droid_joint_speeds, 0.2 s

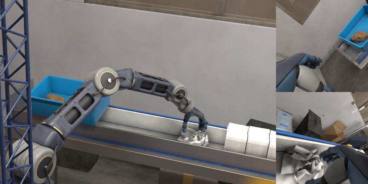R joints 16 58 -36 60 31 34 2, 805 -540 82, 0 0 -100, 65 -76 0, 62, tips 13 2 105, 18 76 105, 3 77 105, -11 77 102. L joints 28 -5 -6 97 23 58 -42, 578 310 378, 0 0 -100, -100 0 0, 81, tips 13 10 103, 18 -89 104, 3 -89 105, -11 -90 102. Torso joints 346. Camera -878 -747 960, 89 24 -40, 28 -96 6

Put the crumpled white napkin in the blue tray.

[0.06, 0.22, 0.01, -0.24, 0.01, 0.01, 0.08, 0.24, 0.000, 0.000, 0.000, 0.000, 0.000, 0.000, 0.000, 0.000, 0.000, 0.000, 0.000, 0.000, 0.00, 0.00, 0.00, 0.00, 0.00, 0.00, 0.00, 0.00, 0.000, 0.000, 0.000, 0.000, 0.000, 0.000, 0.000, 0.000, 0.000, 0.000, 0.000, 0.000, -0.001]
